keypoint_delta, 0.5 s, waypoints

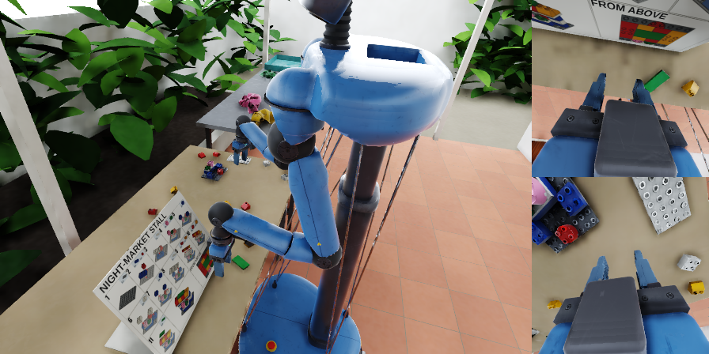R -96 828 1408, -7 100 5, 64 1 77, 48. L -102 811 683, 0 100 0, 28 0 96, 50. Base. Camera 898, 3 55 83, 100 -5 0

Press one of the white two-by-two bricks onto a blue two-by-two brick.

R638511580500502508533502469 L500500500 B500500500
